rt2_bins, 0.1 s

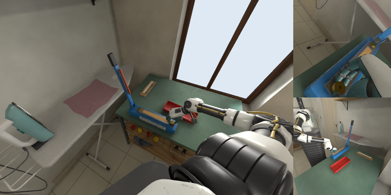R 309 -432 96, 0 -1 -100, 64 76 -1, 19, tips 17 30 124, 24 64 125, 6 65 125, -11 43 56, -22 42 51. Base. Head -33 46. Camera 57 -48 792, 58 -37 -72, -54 -84 0

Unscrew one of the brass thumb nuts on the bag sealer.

0 128 128 128 127 129 161 245 128 128 128 128 128 128 128 128 128 128 128 128 128 128 128 128 128 128 128 128
